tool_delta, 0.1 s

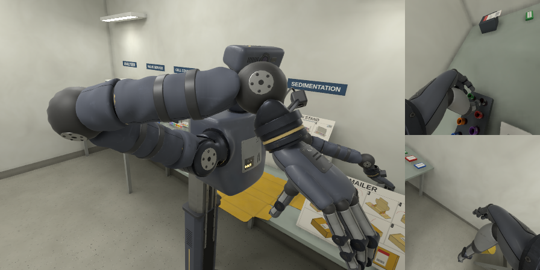R 167 245 256, 0 100 0, 72 0 -70, 96, tips 15 -12 123, 21 106 124, 4 106 125, -13 107 122, -28 104 102. L 920 689 934, -1 99 -16, -100 0 8, 14, tips 15 -26 124, 15 -67 125, 7 -44 74, -10 -40 66, -21 -39 59. Base. Camera 777, 1 36 93, 100 -2 0

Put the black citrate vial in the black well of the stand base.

R500500500 L501502506500500500499t500500500i500500500m500501500r500500500l500500500
